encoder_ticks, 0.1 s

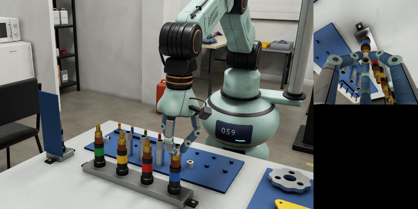R joints 6 42 62 1 68 57, 617 -64 139, 0 0 -100, 44 -90 0, 13, tips 0 -15 146, 13 8 146, -13 7 146. Torso joints 277. Base. Camera 1252 136 469, -88 -35 -32, -37 93 2
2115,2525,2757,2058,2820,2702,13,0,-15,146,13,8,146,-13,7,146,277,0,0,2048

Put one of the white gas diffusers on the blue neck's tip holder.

2115,2526,2756,2058,2821,2702,10,0,-15,145,13,7,145,-12,7,146,277,0,0,2048
